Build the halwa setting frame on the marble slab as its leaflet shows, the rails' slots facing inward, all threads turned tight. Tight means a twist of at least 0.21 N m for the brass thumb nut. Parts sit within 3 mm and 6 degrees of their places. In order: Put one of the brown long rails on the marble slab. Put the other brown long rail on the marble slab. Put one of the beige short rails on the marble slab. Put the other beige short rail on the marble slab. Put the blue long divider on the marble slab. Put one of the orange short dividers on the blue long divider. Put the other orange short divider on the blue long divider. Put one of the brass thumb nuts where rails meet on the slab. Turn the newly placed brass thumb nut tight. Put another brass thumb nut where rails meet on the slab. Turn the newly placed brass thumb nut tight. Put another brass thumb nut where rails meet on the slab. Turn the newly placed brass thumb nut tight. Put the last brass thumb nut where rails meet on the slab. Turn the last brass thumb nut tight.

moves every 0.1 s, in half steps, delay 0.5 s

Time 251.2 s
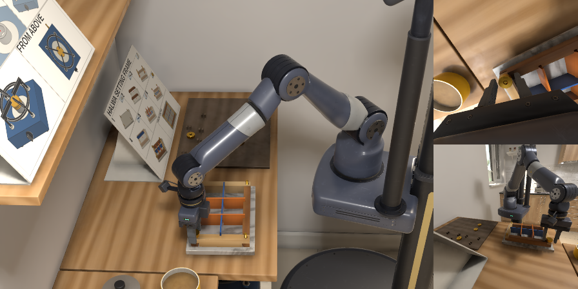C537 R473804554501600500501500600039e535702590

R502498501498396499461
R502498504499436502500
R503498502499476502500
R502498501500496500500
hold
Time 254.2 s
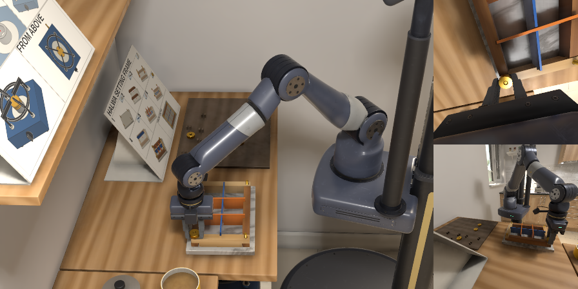C537 R473804554501600500600499496028e535702590

R504498501500564500500
R504498501500524500513
hold
R502498501
hold
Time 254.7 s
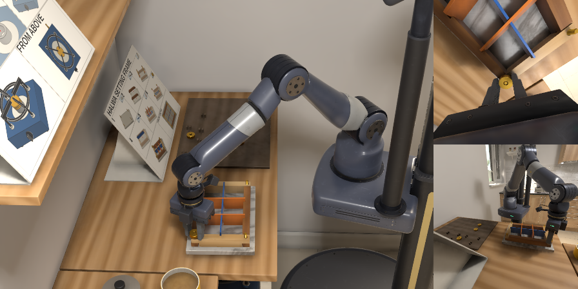C537 R473804554501600500580499440029e535702590

hold
hold
R502474504
R503452514500496500500
R507454548500476500500
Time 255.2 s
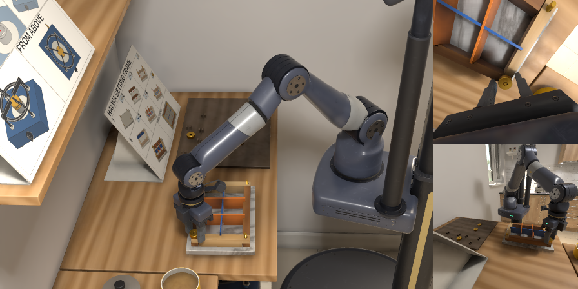C537 R473804554501600500567499426042e536702590

R513468585500456500500
R519484610500444500500
R522494620501440498500
R521500621501440498500
R519502620500438500500
R520502623502438501500
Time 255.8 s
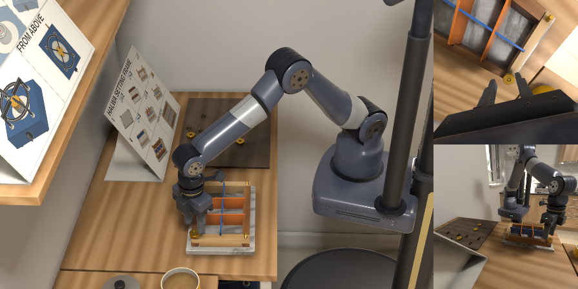C537 R474796561501600500576499435042e540695597

R521500624502438501500
R521500624500438500500
R521502621501438498500
R521502621503438499500
R520502623502436501500
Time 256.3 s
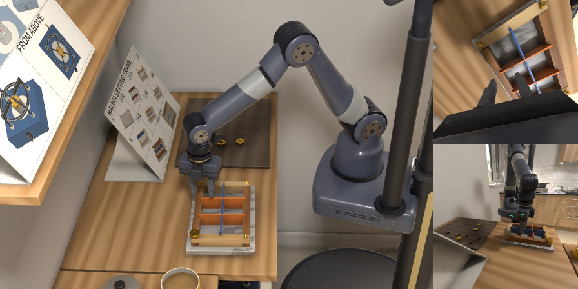C537 R479795594501600499599499486042e545686613

R520502623500436500500
R521502621501438498500
R521504621503438499500
R520508616503436499500
R516516596501444498500
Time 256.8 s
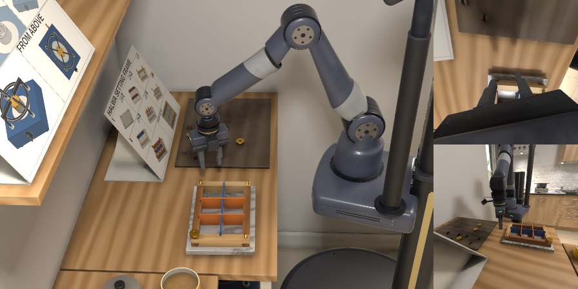C537 R484796627500600500590500543042e549683627

R512524573500460500500
R507532548500478500500
R505536525
R503524509
R501506503502500501500
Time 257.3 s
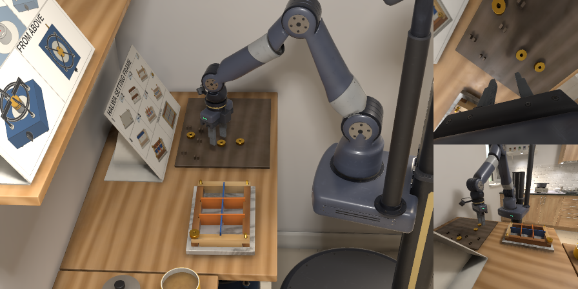C537 R489798659500600500551500586042e549684641

hold
R503500499
R503500499
hold
hold
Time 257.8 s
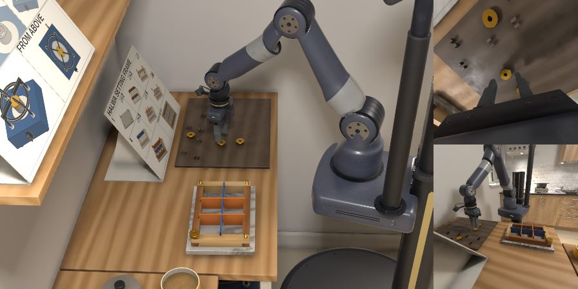C537 R491805668500600499539500592042e546688645

hold
hold
R501498498
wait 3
R500520500
R500540500
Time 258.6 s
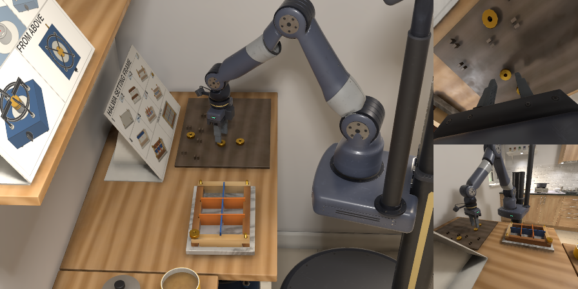C537 R491805668500600500539500592042e546688645

R500540500
R502526501500502500500
R503512499
R503502499500500500500
hold
R502500501500500500460
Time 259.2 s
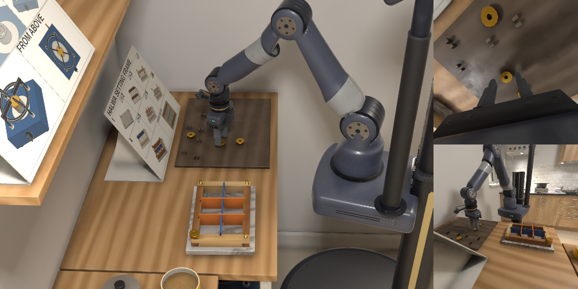C537 R490811668500600500539500592042e542691647

R502500501500500500460
R502498501500500500462
hold
hold
hold
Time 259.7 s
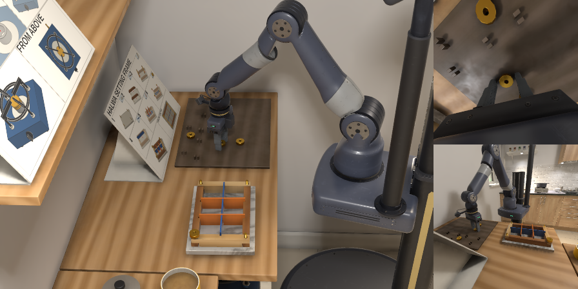C537 R490814668500600500539500592039e541692647

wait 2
R500474500
R501448498
R503426495
R504416491500498500500
R505420474500486500500
R507434457500468500500
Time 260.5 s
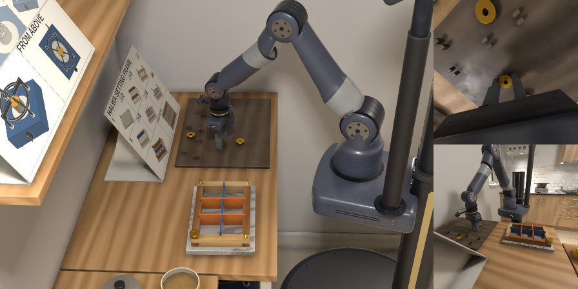C537 R491813668501600500539500592027e542691647

R510452442500442500500
R511468433500420500500
R514484421501410498500
R515494412501408498500
R515498407498408499500
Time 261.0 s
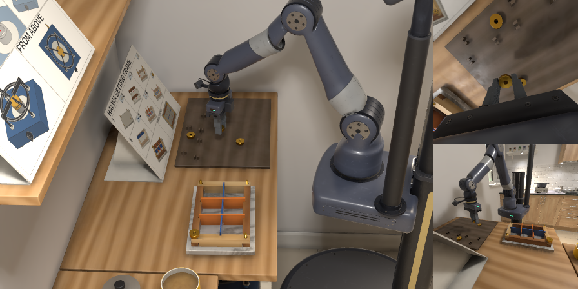C537 R491793664500600500532500595027e554682640

R515498407498408499500
R514500409500408500500
R514500409499408502500
R516498406498406499500
R516498406498408499500
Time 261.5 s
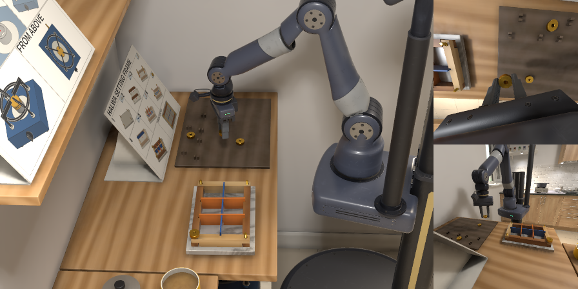C537 R494787643500600501455499589027e560677630

R515498407498408499500
R515498407498408499500
R515500407498408499500
R515500407498406499500
R515498407497408501500
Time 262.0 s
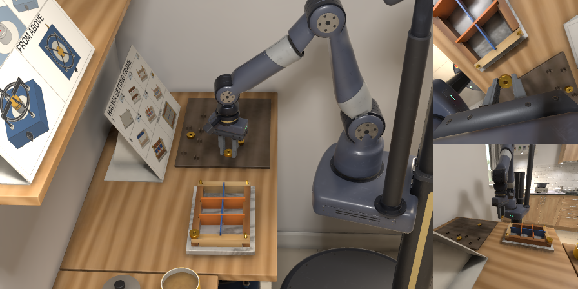C537 R498787617500600501402499522027e564676621

R515498407497408501500
R516500406500406500500
R515500407500408500500
R514500413498408499500
R513500418498408499500
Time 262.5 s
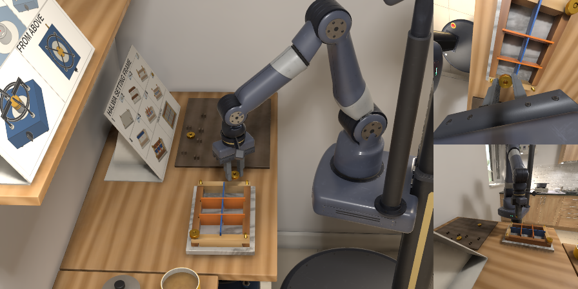C537 R502787591500600500421500439027e564677612

R512506431498418499500
R511510443498430499500
R509518458498458499500
R506524468499484502500
R503516485
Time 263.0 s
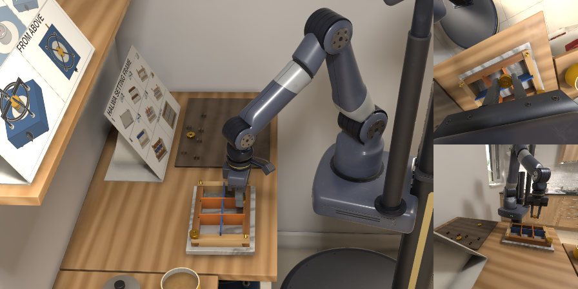C537 R506788566500600500498500400027e562679602

R502504497
hold
hold
hold
hold
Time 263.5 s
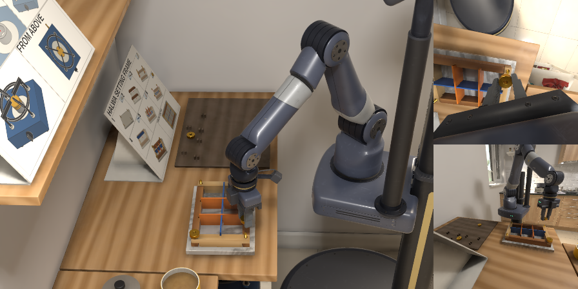C537 R508792553501600500540500408027e560683595

R501498503
hold
hold
R501498503
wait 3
R500512500
R497526501
R499530502
R502526501
R502520501
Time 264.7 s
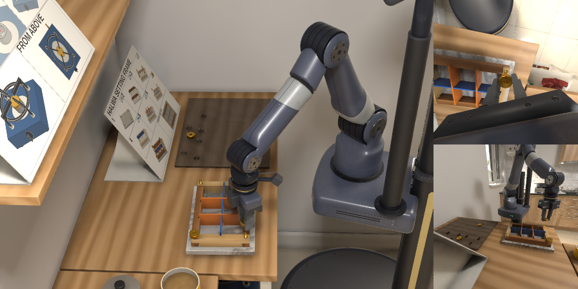C537 R508792553500600500539499408027e560683595

R502514501
R501512503
R501512503
R502512501
R502512501
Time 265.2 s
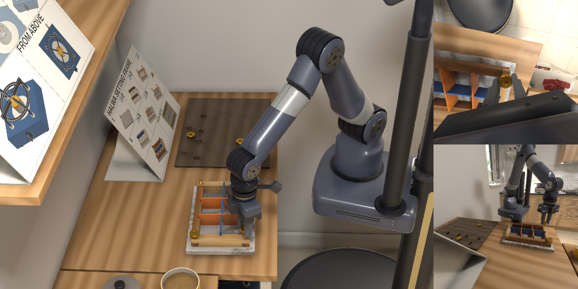C537 R508800552500600500539499408027e556685593

hold
hold
R501504503500550500500
R501502503498598499500
R503502502498616499500
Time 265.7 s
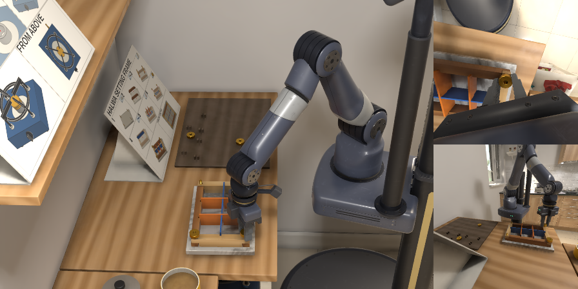C537 R508803552500600499539499408027e555687591

R503502502498620499500
R503502502498620499500
R503502502498620499500
R503502502498618499500
R503502502498618499500
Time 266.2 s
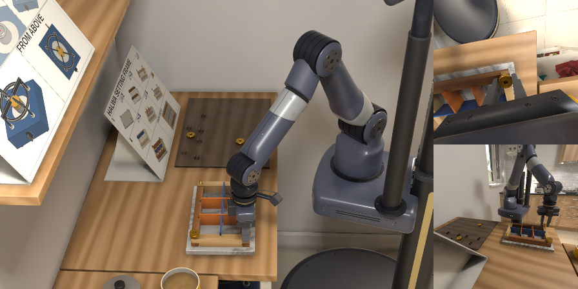C537 R508803553500600499483499401027e555686592

R502502501498618499500
R502502501498620499500
R502502501498620499500
R502502501498620499500
R502502501498620499500
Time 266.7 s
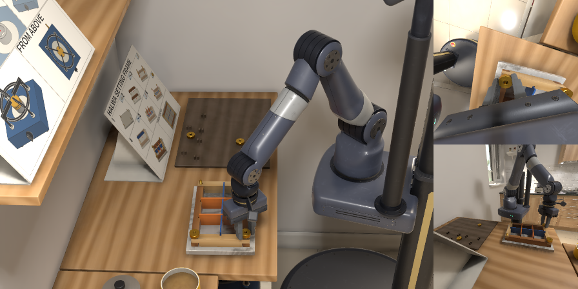C537 R508803553500600499404500472027e555686592

R502502501498618499500
R502502501498618499500
R502502501498618499500
R502502501498618499500
R502502501498618499500
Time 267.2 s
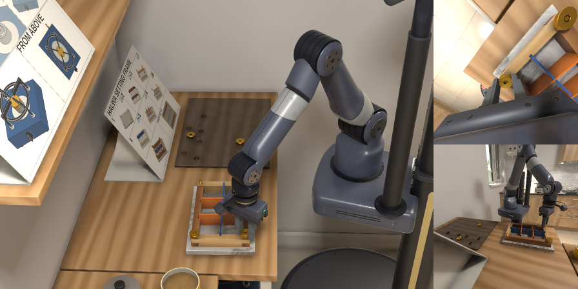C537 R508803553499600499433500574027e555686592

R502502501498618499500
R502502501498620499500
R502502501498618499500
R501502503498618499500
R501502503500618500500
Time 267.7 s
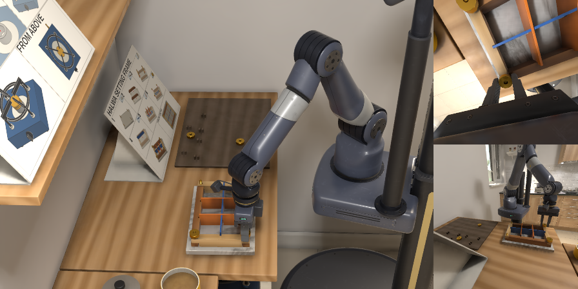C537 R508803552500600500536500593027e555686591

R501502503500618500500
R501502503500618500500
R501502503500612500512
R501502503500570500500
R502502501500526500500
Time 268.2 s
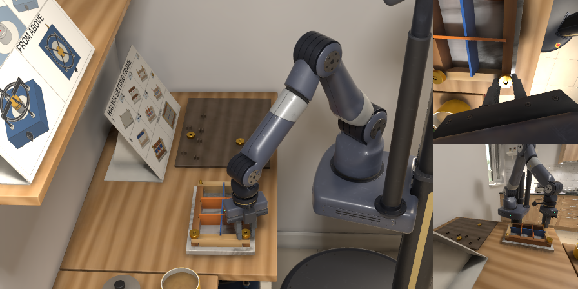C537 R508803552500600500600500508027e555687591

R502498501
hold
hold
hold
R501500503500454500500
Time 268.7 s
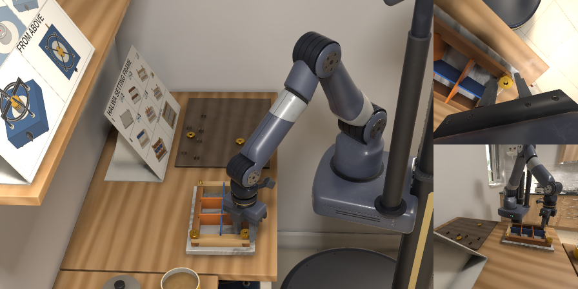C537 R508804552501600500578499438039e554687591

R501502503500408500500
R502502501500392500500
R502500501500390500500
R502498501500388500500
R501498503500390500500
R501500503500390500500
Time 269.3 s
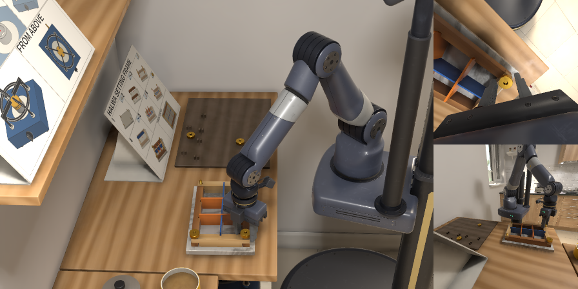C537 R508804553501600500591499458039e554687591

R502500501500388500500
R502498501500392500500
R502498501500392500500
R501498503500390500500
R502498501500388500500
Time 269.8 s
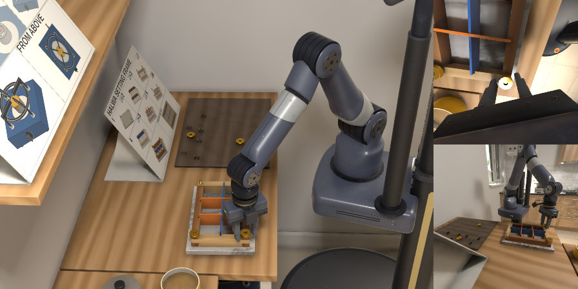C537 R508804553500600500582500557039e555687591

R502498501500388500500
R502500501500390500500
R501500503500390500500
R501498503502390501500
R502498501502392501500
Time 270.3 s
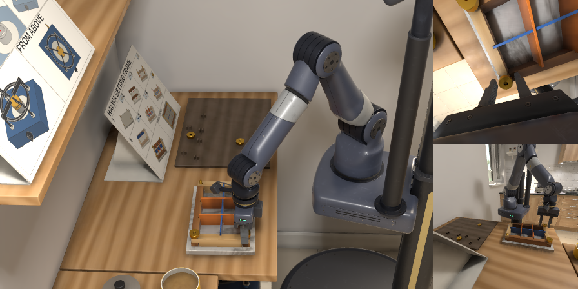C537 R508804553500600500493500600039e555687591

R502498501500392500500
R500500500500390500500
R500500500500390500500
R502498501500390500500
R501498503500390500500
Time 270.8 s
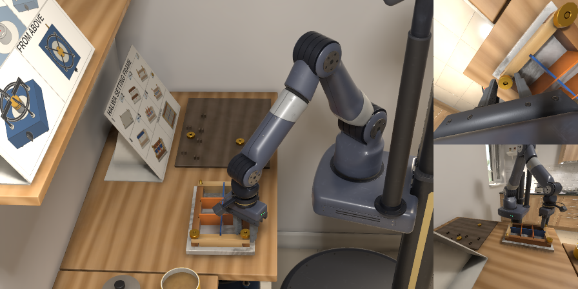C537 R508804553500600500410500543039e555687591

R501498503500390500500
R502500501500388500500
R502500501502392501500
R502498501502390501500
R502498501500390500500
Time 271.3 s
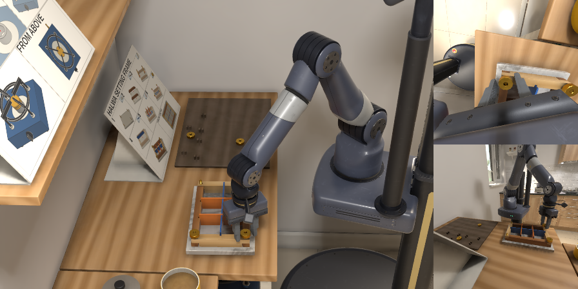C537 R508804552500600499417500444039e555687591

R501498503500396500461
R501500503500436500500
R502500501500478500500
hold
R502500501500508500500
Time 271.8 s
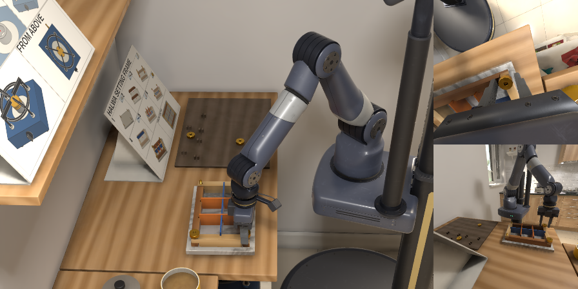C537 R508804552501600500506500400039e555687591

R502500501498550499500
R502500501498596499500
R502500501500614500500
R502500501499618502500
R502500501499620502500
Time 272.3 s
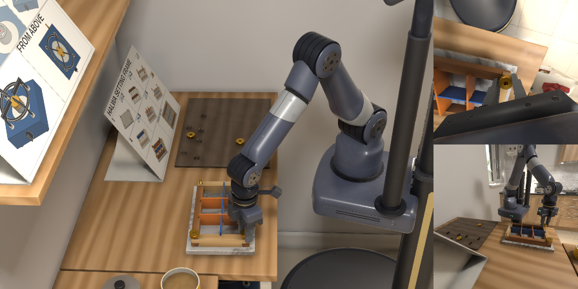C537 R508804553500600500544500410028e555687591

R502498501498618499500
R502498501497618501500
R502498501499618502500
R502498501500618500500
R502498501500618500500
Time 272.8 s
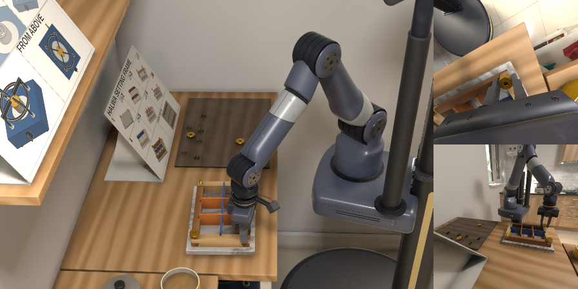C537 R508804552500600500454500411027e555687591

R502498501499618502500
R502498501499620502500
R502498501500620500500
R502498501500618500500
R502498501499618502500
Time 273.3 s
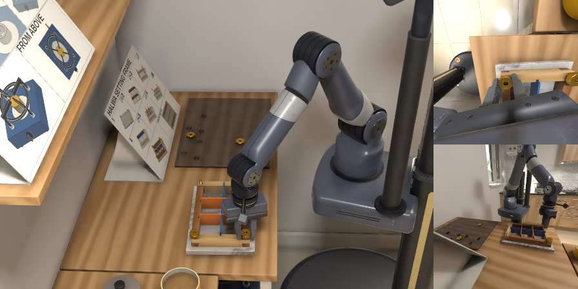C537 R508804552500600500400500502027e555687591

R502498501499618502500
R502498501498620499500
R502498501498620499500
R502498501499618502500
R502498501499620502500
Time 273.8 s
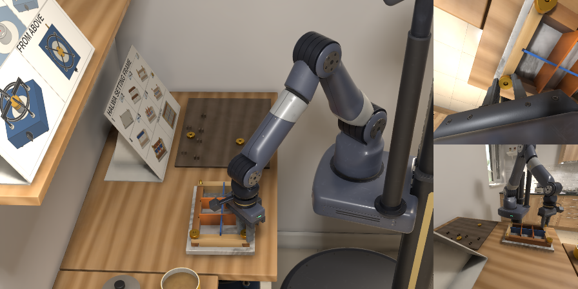C537 R508804552500600500458500591027e555687591

R502498501499618502500
R502498501497618501500
R502498501499618502500
R502498501499620502500
R502498501499620502500
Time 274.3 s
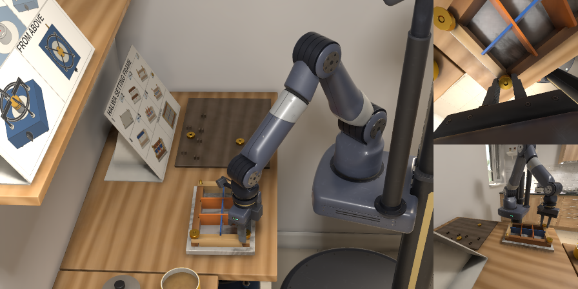C537 R508804553500600501564499577027e555687591

R502498501499612502512
R502498501499570502500
hold
R501498503500502500500
hold
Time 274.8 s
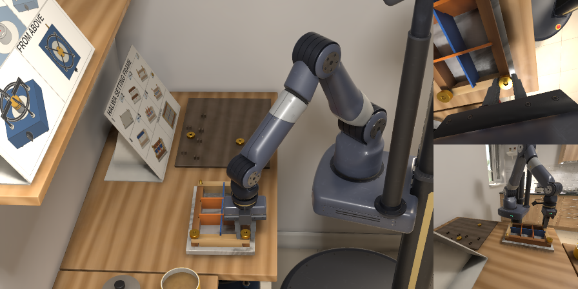C537 R508804553501600500597499476027e554687591

R502498501500500500500
hold
hold
hold
R501500503500450500500
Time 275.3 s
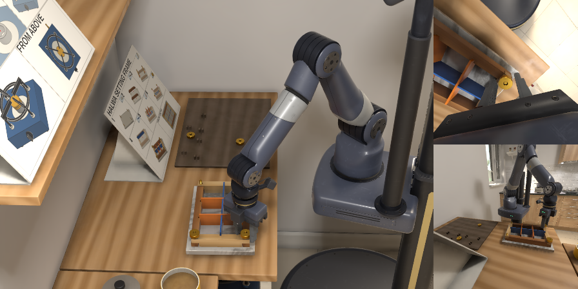C537 R508804553501600500579500438039e554687591

R501500503500400500500
R501498503500382500500
R500498500500382500500
R500498500500382500500
R502500501500382500500
R501498503500382500500
R502498501500384500500
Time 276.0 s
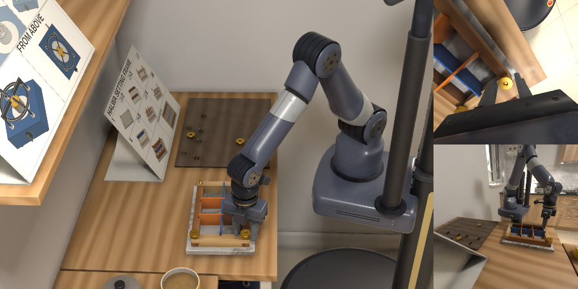C537 R508804553500600500598500481039e555687591

R502498501502382501500
R502500501502380501500
R501498503500382500500
R501498503500382500500
R502498501500384500500
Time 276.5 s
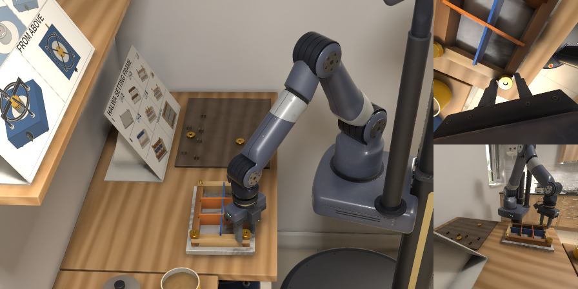C537 R508804553500600500560500580039e555687591

R502500501500382500500
R502500501500380500500
R502498501502380501500
R502498501502380501500
R502498501500380500500
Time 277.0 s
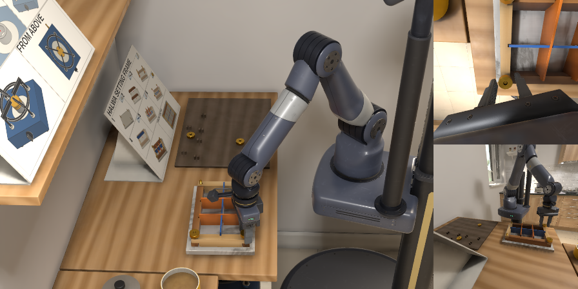C537 R508804553499600500454500589039e555687591

R501500503500382500500
R501500503502382501500
R501498503502382501500
R502498501500380500500
R500498500500382500500
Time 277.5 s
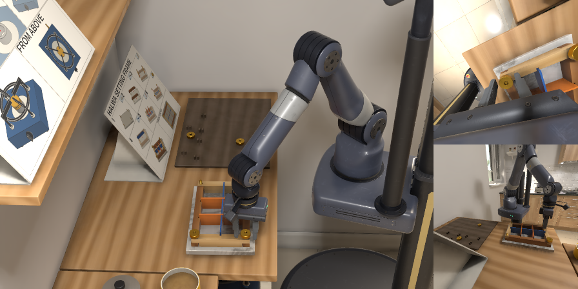C537 R508804552500600499400500496039e555687591

R502500501500382500500
R502500501500380500500
R501498503502390501461
R501498503502432501500
R502498501500476500500
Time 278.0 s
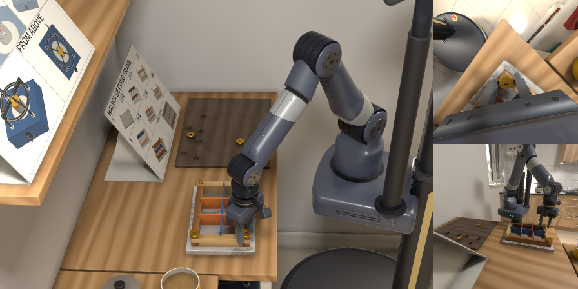C537 R508804553500600499460500408039e555687591

hold
R502500501500508500500
R502500501498550499500
R502500501498596499500
R502500501500614500500
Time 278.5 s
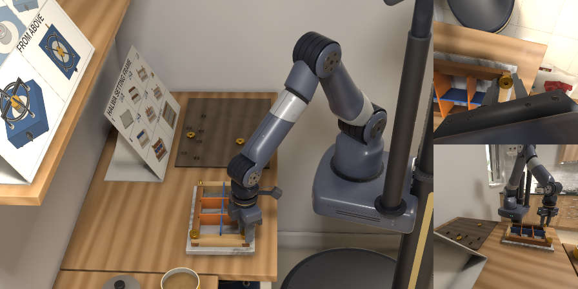C537 R508804553500600500544500410029e555687591

R502498501499618502500
R502498501499618502500
R501498503497618501500
R501498503497618501500
R501498503499618502500
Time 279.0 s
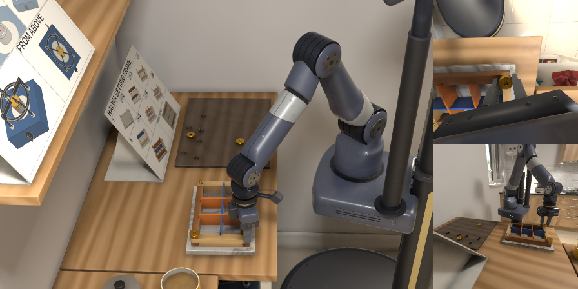C537 R508804552501600500497500400028e554687591

R501498503499620502500
R501498503499620502500
R501498503499620502500
R501498503500618500500
R501498503500620500500
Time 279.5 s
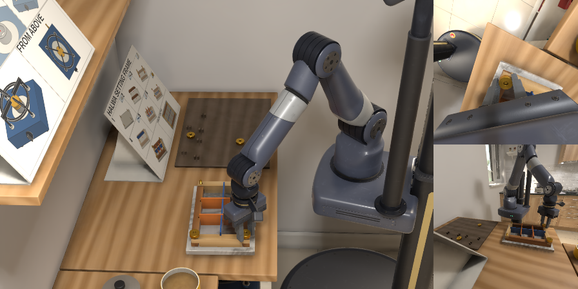C537 R508804552500600500409500458028e555687591

R501498503499618502500
R502498501499618502500
R502498501500620500500
R503498502500618500500
R502498501500618500500
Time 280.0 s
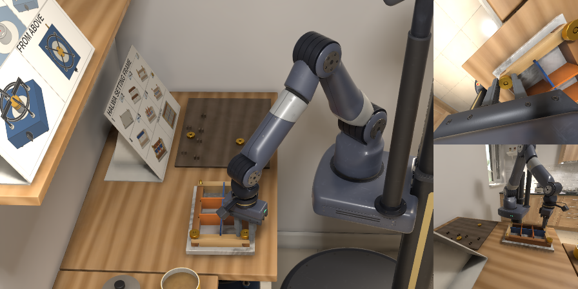C537 R508804552500600500423500564028e555687591

R502498501498620499500
R502498501497620501500
R502498501499618502500
R502498501499620502500
R502498501499618502500
